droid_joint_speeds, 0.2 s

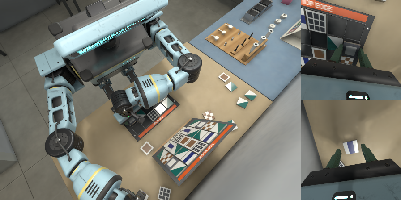R joints 128 19 -95 42 -85 91 -92, 699 -243 41, 0 0 -100, -91 -41 0, 62. L joints 128 -1 -89 101 94 -90 108, 382 -90 47, 1 0 -100, 12 -99 0, 47. Torso joints 308. Base. Camera 664 -106 774, -39 19 -90, 56 83 -7

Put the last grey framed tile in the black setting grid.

[-0.04, -0.01, -0.01, 0.00, -0.01, -0.04, 0.03, 0.44, -0.03, 0.02, -0.03, 0.02, -0.03, 0.02, 0.00, 0.64, 0.000, 0.000, 0.000, 0.00]
